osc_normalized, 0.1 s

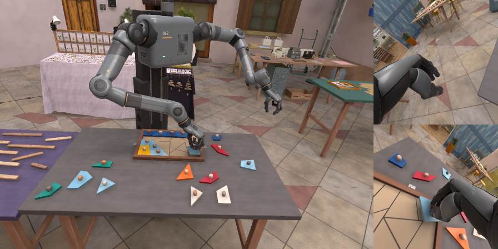R 435 -94 58, -1 0 -100, 78 62 -1, 9, tips 16 30 124, 24 55 125, 6 55 124, -13 42 57. L 534 439 149, 1 0 -100, -95 -30 -1, 27, tips 17 -25 124, 25 -69 125, 6 -68 124, -13 -40 66. Base. Camera 1042 -733 674, -64 60 -49, 66 75 6

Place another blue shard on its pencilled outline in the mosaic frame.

[-0.004, 0.005, -0.011, -0.005, -0.004, -0.021, 1.00, 0.000, 0.000, 0.000, 0.000, 0.000, 0.000, 0.000, 0.000, 0.000, 0.000, 0.000, 0.000, 0.000, 0.000, 0.000, 0.000, 0.000, 0.000, 0.44, 0.000, 0.000, 0.000, 0.000, 0.000, 0.000, 0.000, 0.000, 0.000, 0.000, 0.000, 0.000, 0.000, 0.000, 0.000]
